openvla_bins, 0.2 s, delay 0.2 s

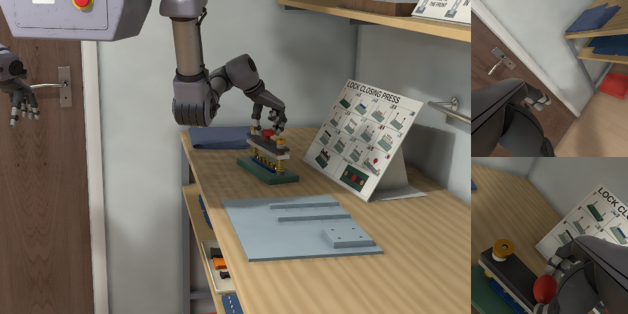R 96 -78 1989, -1 97 25, 84 -13 52, 44, tips 14 18 124, 23 77 125, 5 77 126, -12 43 57, -28 40 52. L -611 -109 1901, -1 96 27, -21 26 -94, 96, tips 15 12 123, 26 -105 124, 5 -106 125, -16 -106 122, -40 -102 103. Base. Camera 589, 1 -96 -27

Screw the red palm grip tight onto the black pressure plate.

128 128 128 129 48 105 120 129 127 128 128 129 128 128 128 128 128 128 130 128 127 130 128 128 128 128 128 128 255 128 128 128 128 128 128 128 128 128 128 128 128 128 128 128 128 128 128
